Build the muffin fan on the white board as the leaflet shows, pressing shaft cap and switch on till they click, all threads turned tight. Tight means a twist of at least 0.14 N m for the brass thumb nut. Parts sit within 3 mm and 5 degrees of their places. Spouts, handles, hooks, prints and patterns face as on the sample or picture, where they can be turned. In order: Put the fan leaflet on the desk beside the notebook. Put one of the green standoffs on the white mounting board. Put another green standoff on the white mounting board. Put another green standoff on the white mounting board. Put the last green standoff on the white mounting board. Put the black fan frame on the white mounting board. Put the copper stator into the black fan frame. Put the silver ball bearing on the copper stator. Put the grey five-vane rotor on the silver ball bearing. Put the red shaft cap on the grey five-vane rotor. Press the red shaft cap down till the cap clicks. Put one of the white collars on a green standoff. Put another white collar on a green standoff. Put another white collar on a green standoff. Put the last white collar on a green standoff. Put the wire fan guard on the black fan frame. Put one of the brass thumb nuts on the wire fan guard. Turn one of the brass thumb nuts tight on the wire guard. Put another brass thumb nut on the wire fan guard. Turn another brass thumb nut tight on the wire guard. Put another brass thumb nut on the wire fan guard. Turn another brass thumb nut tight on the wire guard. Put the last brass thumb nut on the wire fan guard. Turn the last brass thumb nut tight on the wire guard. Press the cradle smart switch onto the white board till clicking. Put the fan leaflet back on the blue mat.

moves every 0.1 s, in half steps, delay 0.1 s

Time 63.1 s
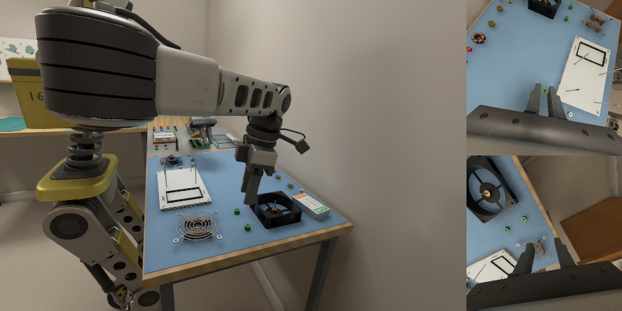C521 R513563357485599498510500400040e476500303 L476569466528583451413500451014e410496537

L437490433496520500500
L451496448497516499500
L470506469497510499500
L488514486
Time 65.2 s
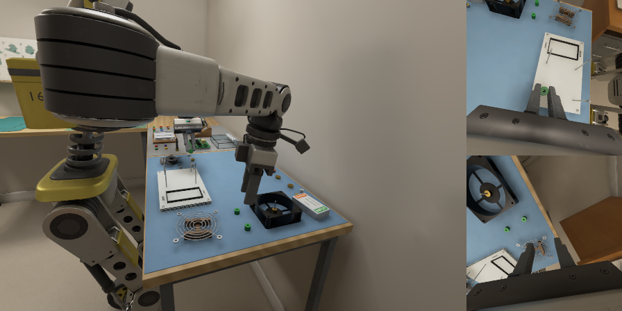C521 R513563357485599498510500400040e476500303 L462573452521581445407500464014e413500536

L500546500
L501558502
L501564502
L500558500
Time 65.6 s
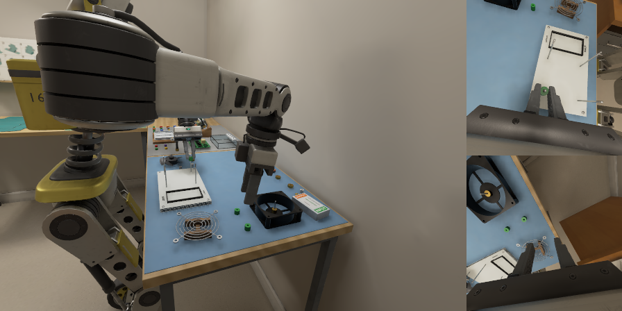C521 R513563357485599498510500400040e476501303 L462584452521581445407500464014e416506535

L500546500
L500532500e501526497
L500520500e492524501
L501510502
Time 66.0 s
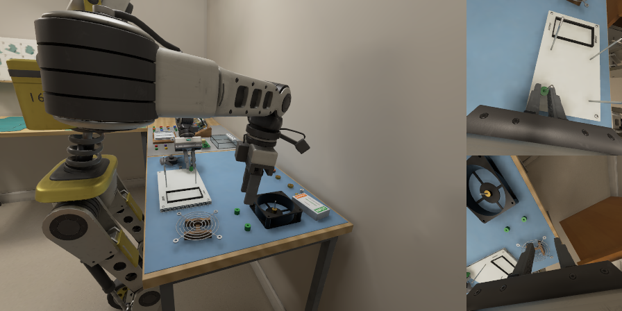C521 R513563357485599498510500400040e476500303 L462592452521581445407500464014e417511534

hold
hold
R500500511500494500493 L498502501500500500511
R497504525500488500500 L498498501
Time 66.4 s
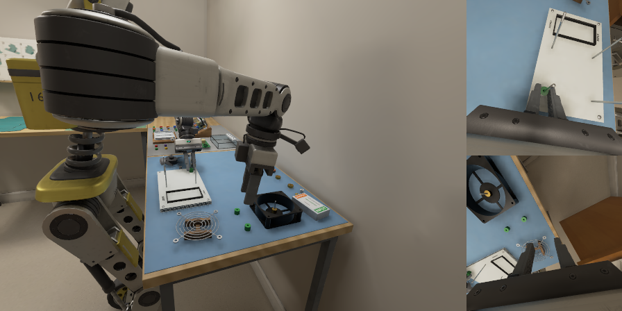C521 R513563357485599498510500400040e476500303 L462593452521581445407500464014e416513534

R494518543500480500500 L500480500
R493532559500474500500 L502458499
R493542568500468500500 L500434500
R492546572502466499500 L501418502
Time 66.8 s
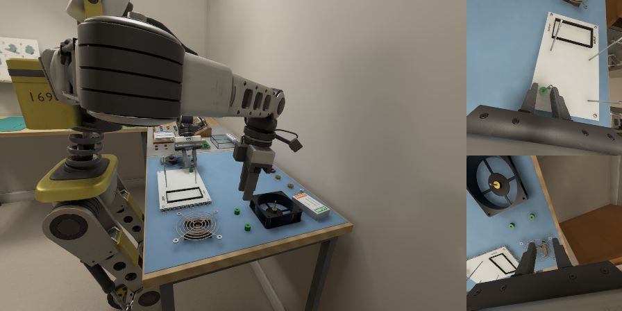C521 R512567366486599496523500403033e482501308 L462589452521581445407500464025e415511535

R490552573502466499500 L499422513501496504500e472456511
R492554572500468500500 L497436531504490505500e462460509
R492554566500470500500 L495450562508482510500
R494550554500474500500 L492458589510472513500
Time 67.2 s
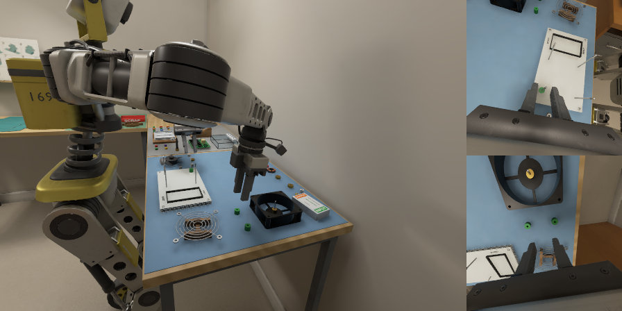C521 R511579383487599492549500413033e494505324 L462572457522583448409499460025e404501538

R495540536500484500500e519514542 L489468603510468515500
R497528520500492500500e511506523 L490474605512468514500
R501516508502496499500 L491480607514466514500e428504498
R500508500 L491484607513464512500
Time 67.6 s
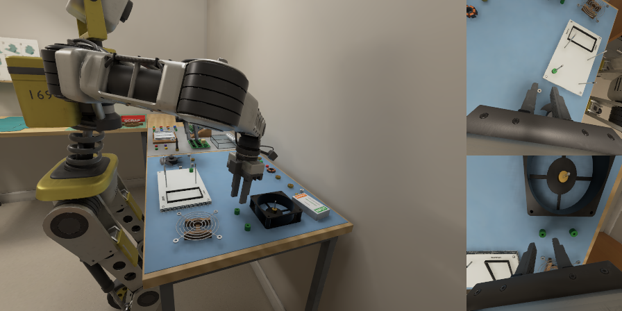C521 R510586390488599491558500419033e497507331 L461566476524588459419495442025e391499539

R500500500 L492484609513464510500
L490490610513466510500
L492492609512466508500
R500500500 L492496604511466506500
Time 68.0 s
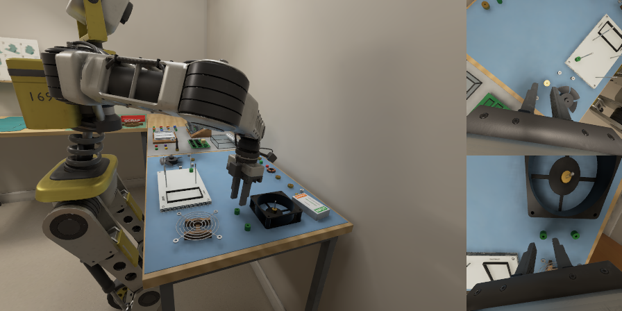C521 R510588390488599491559500419033e497507331 L459562502525593475440495421025e375502538

L492500589510470504500
L493504569508476503500
L495506543505484502500
L498508522504492500500
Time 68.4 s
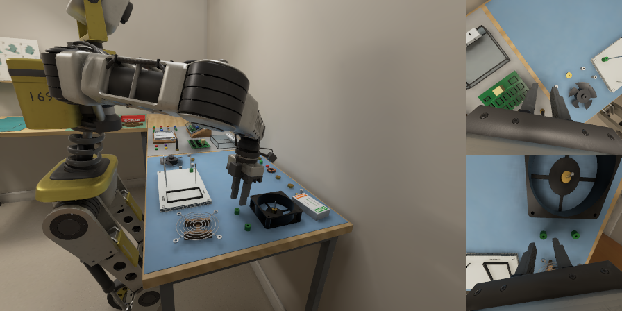C521 R510588390488599491559500419033e497507331 L457562518527595485456499410025e372503537

L499506509
hold
hold
hold
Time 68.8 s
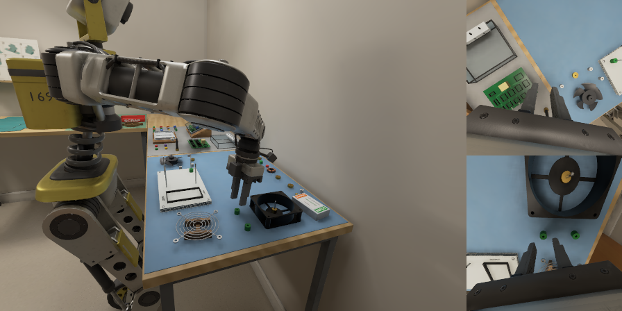C521 R510588390488599491559500419033e497507331 L457563521527596488459500409025e371503537

R497512499
R495524498
R495536498
R498542501
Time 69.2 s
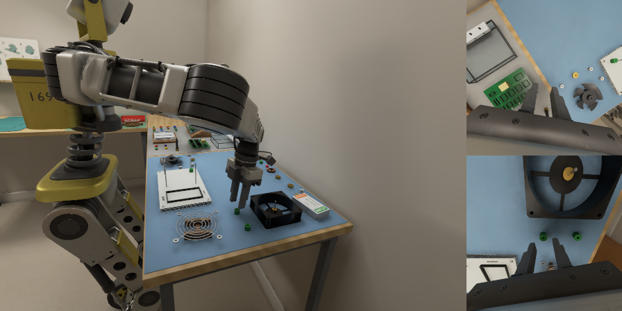C521 R509592390488599491559500419033e497509331 L457563521527596488459500409025e371503537

R498536501
R500524500
hold
R500504500
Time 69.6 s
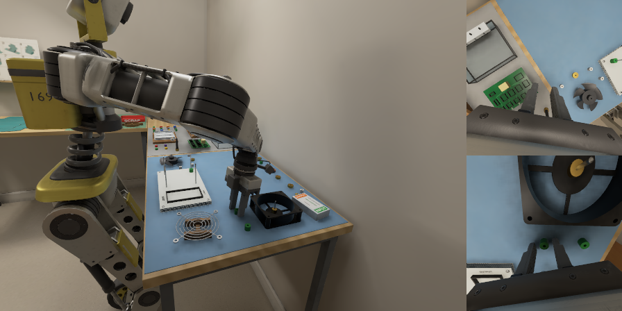C521 R509597390488599491559500419033e497511332 L457563521527596488459500409025e371503537

hold
R500500500500500500467
hold
hold
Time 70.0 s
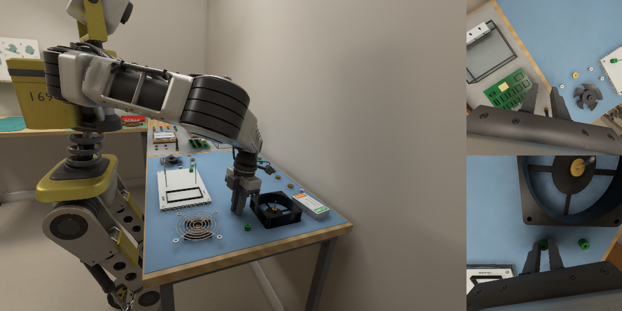C521 R509598390488599491559500419016e497512333 L457563521527596488459500409025e371503537

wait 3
R494484502
R485468506
R464452517 L500500500
R439446526
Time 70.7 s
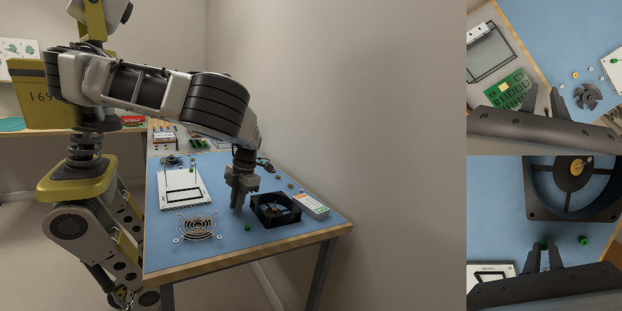C521 R507593391488599491559500419015e497509332 L457563521527596488459500409025e371503537

R423448535
R418452537
R414456539
R412460539
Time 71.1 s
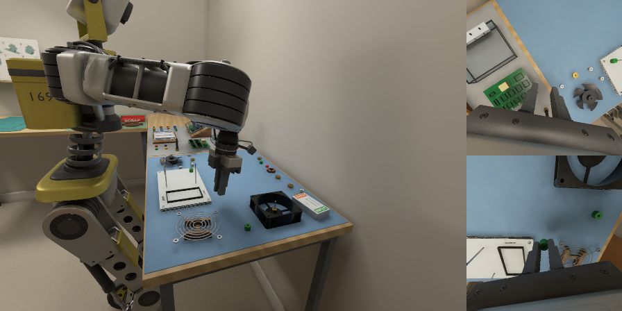C521 R493583397488599491559500419015e498506334 L457563521527596488459500409025e371503537

R410464540
R410464540
R410466540e515486569
R411470542
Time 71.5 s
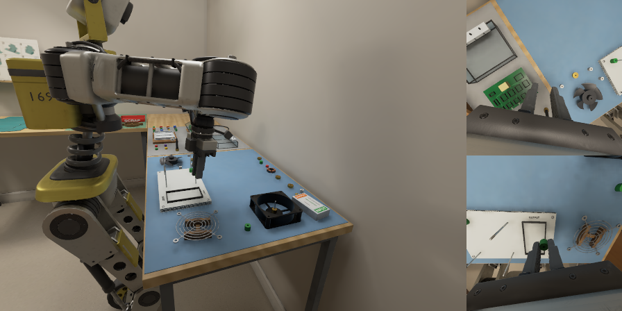C521 R472574407488599491559500419015e502504348 L457563521527596488459500409025e371503537

R410474540
R412476539
R425484534
R442494527
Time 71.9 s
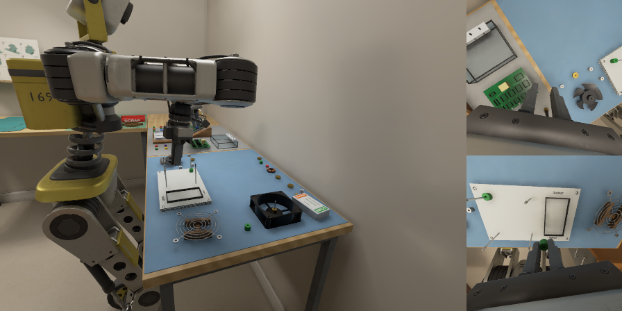C521 R455569415488599491559500419015e503503362 L457563521527596488459500409025e371504537

R467504515
R485512506
R496514501
R500512500
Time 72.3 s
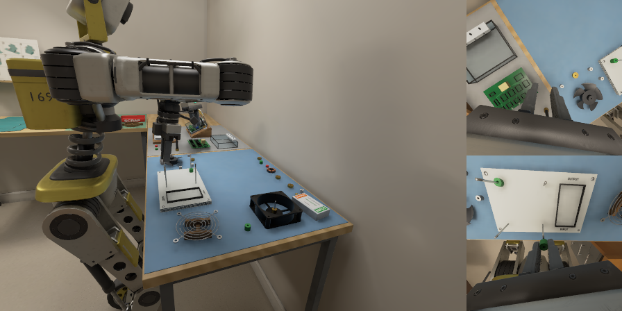C521 R447569419488599491559500419015e502504372 L457563521527596488459500409025e371504537

R500508500
R500506500
hold
hold
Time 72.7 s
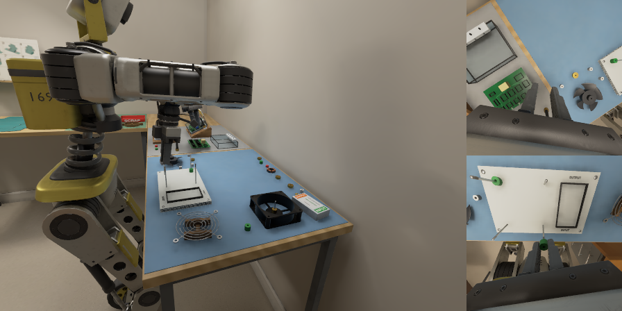C521 R447571419488599491559500419015e502505372 L457563521527596488459500409025e371504537

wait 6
R497506499
R495512498
R497516497
R499520498
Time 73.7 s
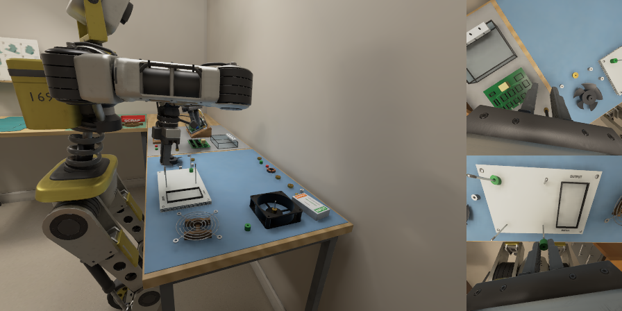C521 R446573419488599491559500419015e502506372 L457563521527596488459500409025e371504537

R500534500
R500548500
R500558500
R500562500e493530509
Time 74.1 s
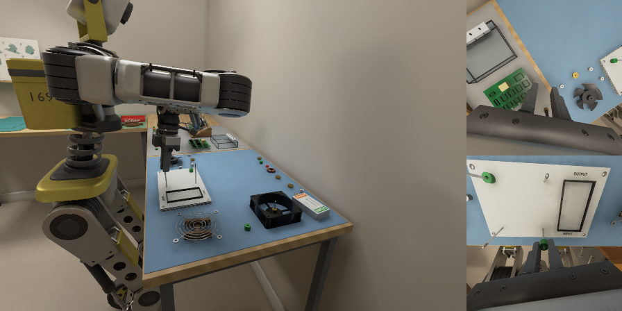C521 R446581419488599491559500419015e501512373 L457563521527596488459500409025e371504537

R500556500
R500546500
R500532500
R500520500
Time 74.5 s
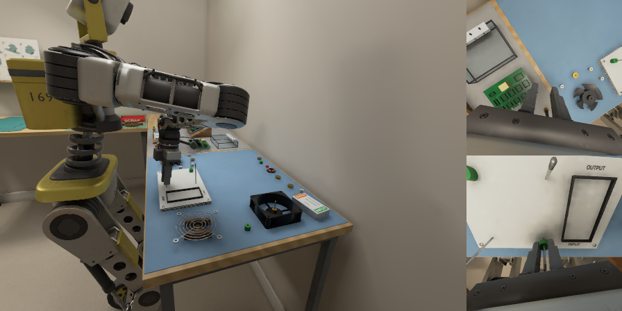C521 R446592419488599491559500419015e500517373 L457563521527596488459500409025e371504537

R500510500
hold
R500500500
hold
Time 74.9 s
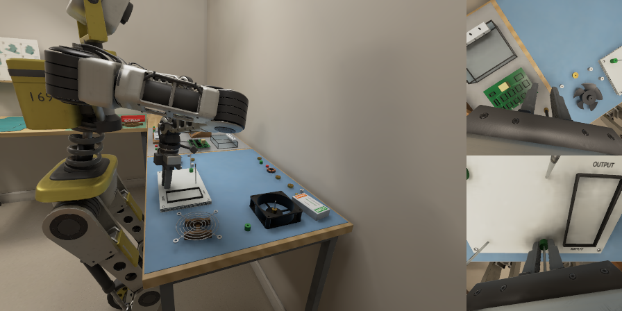C521 R446595419488599491559500419015e500518374 L457563521527596488459500409025e371504537

R500500500500500500510 L504500499500498500507
L519500493500496500500
R500496500 L540500486499494498500
R500480500 L571506478501488497500e574476513
R500460500 L593516469501482497500e602466513
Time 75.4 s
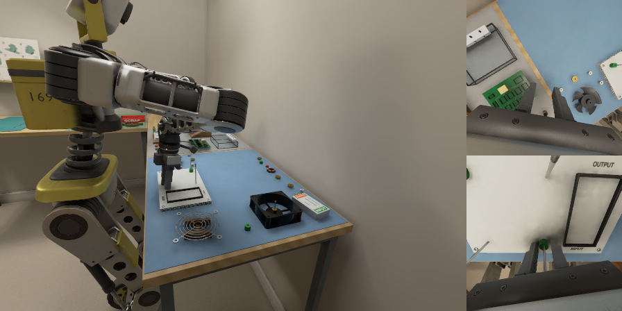C521 R446594419488599491559500419025e500517373 L463563519528595489462500407032e380501539

R503430501 L604520465501482497500e621472506
R504406499 L607524466500482496500e619482496
R514398492500504500500 L606526464500480494500
R529404482500510500500 L605526467500480496500
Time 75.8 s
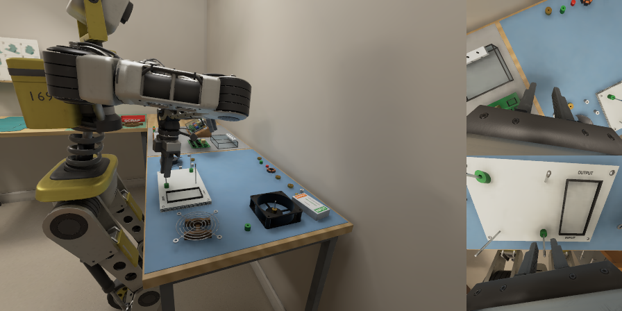C521 R446580419488599492559500419025e502510373 L482567512531595493473501404032e399497539

R553420466500516500500 L606526464499480496500
R570438455497520499500 L606528464500480494500
R582454446497524499500 L606528464500482494500
R586468440500526500500 L605530467500482494500e595520447
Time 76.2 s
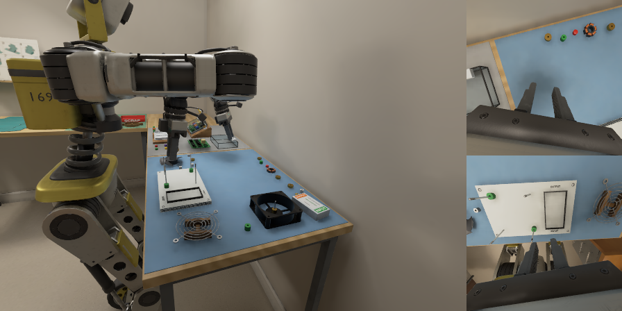C521 R459562411488599493548500412025e502498350 L508574503535594498489502401032e428499529

R586480435500526500500 L605532467500482494500e593522437
R585486434500526500500 L605532467500482494500
R585490432499526498500 L598534470500482494500
R584494430499528498500 L587532474500484494500
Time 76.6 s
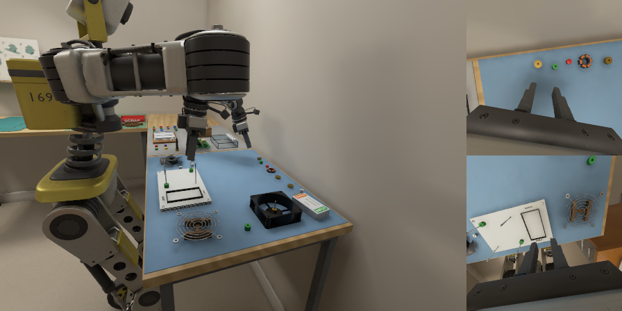C521 R474558399486599496532500405025e496497331 L527580497538593501501501400032e443503519

R581502427500528500500e450506419 L561528480499488496500
R578504426500526500500e451504431 L537522490499494496500
R577506424498526501500 L516516498
R577510422498528501500 L505512502
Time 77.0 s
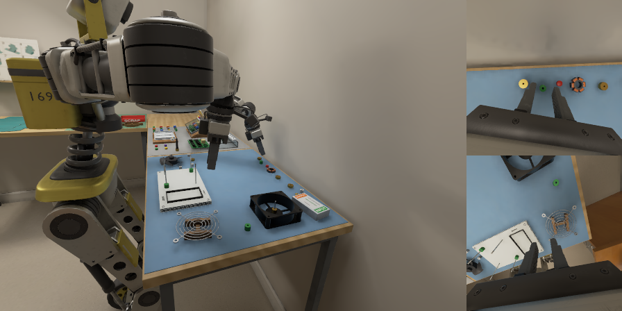C521 R492557383486599499513501401025e485498313 L541585492540591504510500400032e453510506

R574514421500528500500
R568516421499526498500
R555518433498520501500
R542518449498516501500
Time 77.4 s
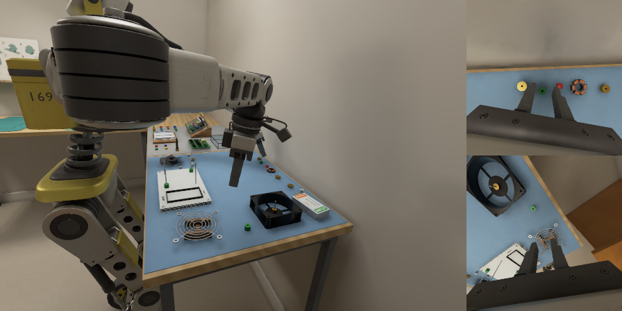C521 R508560364485599502490500400025e476501303 L541587492541591504510500400032e453511505

R526516468500510500500
R513512484499506498500 L500500500500498500500
hold
hold
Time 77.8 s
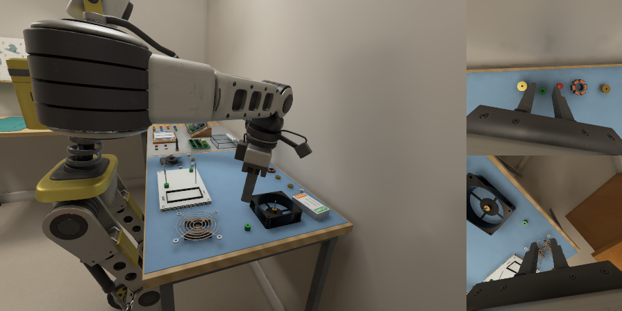C521 R513563357485599502484500401025e474502302 L541587492541591504510500401032e453511505

hold
hold
L497510499
R500500500 L495524498
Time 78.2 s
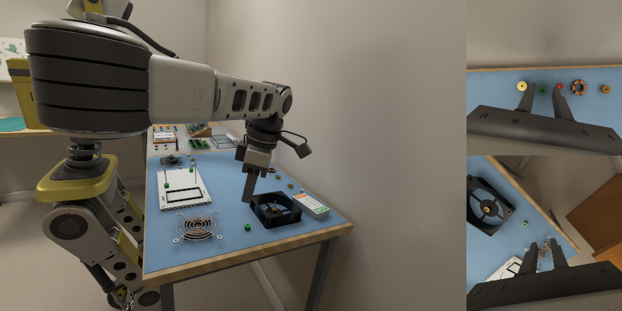C521 R513563358485599502484500401025e474502302 L541587492541591504510500401032e453511505

L495538498
L499542498
L500536500
L500522500
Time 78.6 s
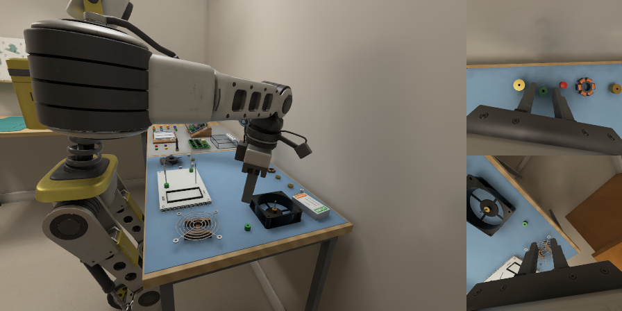C521 R513563358485599502484500401025e474502302 L541596492541591504511500401032e454516503

L500510500
hold
hold
L500500500500500500467
hold
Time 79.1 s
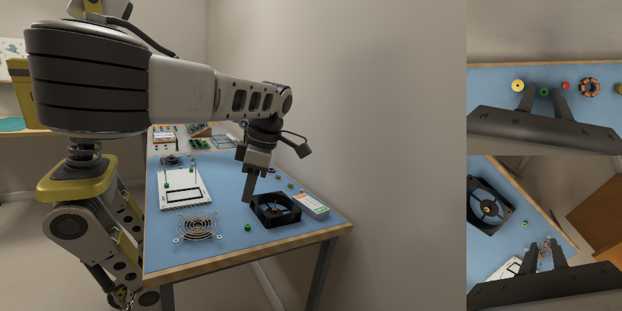C521 R513563358485599502484500401025e474502302 L541597492541591504510500401032e454517502

hold
hold
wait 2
L496484495
L487468488
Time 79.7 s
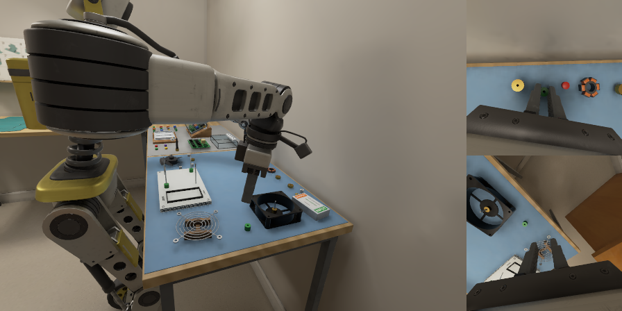C521 R513563358485599502484500401025e474502302 L541597492541591504510500401014e454517502

L468456470
L448454452
L435456440
L428460434
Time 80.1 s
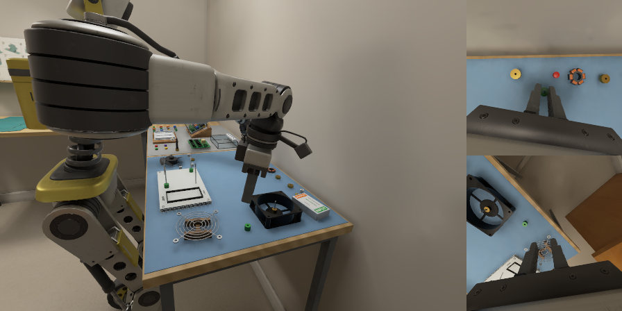C521 R513563358485599502484500401025e474502302 L534589486541591504510500401014e451509509

L428464432
L427466430e492458507
L427470430
L427472430501502502500
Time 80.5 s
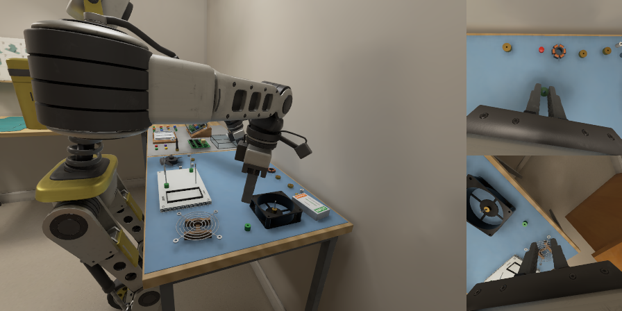C521 R513563358485599502484500401025e474502302 L519581472541591504511500401014e448499513

L427472430
L428474428
L426476428e512480482
L427476430e517480474
